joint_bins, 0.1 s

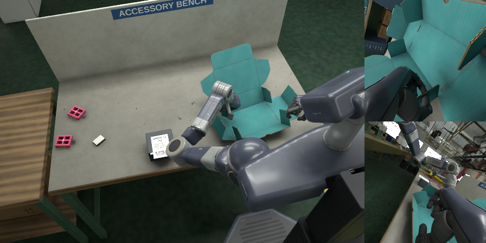R joints 73 41 -73 104 104 -88 -59, 363 -128 128, -6 47 -88, 9 88 46, 22, tips 16 21 106, 16 73 108, 6 44 74, -10 40 66, -21 39 59. L joints 36 60 -76 87 60 -73 -49, 541 112 59, 34 29 -90, -10 96 27, 0, tips 18 -35 105, 20 -50 106, 6 -45 62, -10 -43 56, -22 -42 51. Torso joints 544. Base. Camera -312 444 1172, 60 -8 -79, -22 -97 -6

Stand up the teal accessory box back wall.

128 128 128 128 128 128 128 59 128 128 128 128 128 128 128 128 128 128 128 128 128 128 128 129 127 127 132 124 127 136 0 128 128 128 128 128 128 128 128 128 128 128 128 128 128 128 128 128 128 128
